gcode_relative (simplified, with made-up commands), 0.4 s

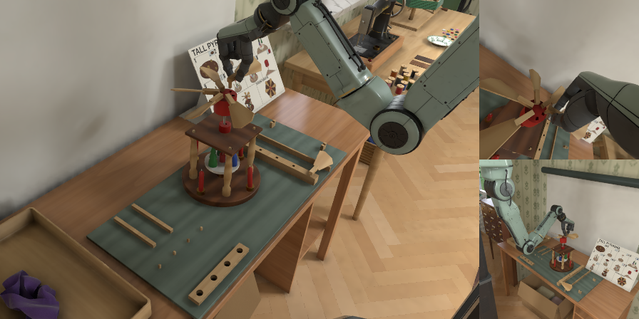R 633 50 342, 4 -8 -100, 100 2 4, 1, tips 19 40 148, 22 66 150, 8 54 76, -13 52 67. Base. Camera 30 777 821, 48 -62 -62, -75 -66 8

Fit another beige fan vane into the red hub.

G91 G1 X-1.4 Y0.8 Z-3.1 A1.0 B1.0 C0.5 S0.0
